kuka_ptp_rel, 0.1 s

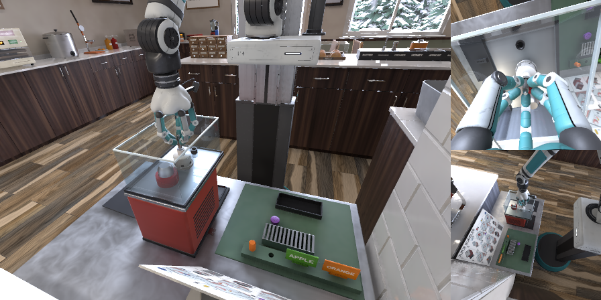R joints 14 38 110 -2 34 -36, 537 -122 298, -3 -1 -100, 91 41 -3, 20, tips 0 -19 145, 17 -5 145, 11 14 145, -10 14 145, -17 -5 145. Torso joints 847. Base. Camera 976 197 576, -79 -32 -53, -35 93 -4

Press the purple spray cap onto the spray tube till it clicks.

PTP_REL {A1 -0.59, A2 -1.95, A3 0.73, A4 0.07, A5 1.23, A6 0.51}
GRIP(38.9)
SET_thumb({thumb_x 0.0, thumb_y -2.1, thumb_z 0.2})
SET_index({index_x 1.4, index_y -0.1, index_z 0.1})
SET_middle({middle_x 0.9, middle_y 1.5, middle_z 0.2})
SET_ring({ring_x -0.8, ring_y 1.5, ring_z 0.2})
SET_little({little_x -1.6, little_y -0.5, little_z -0.1})
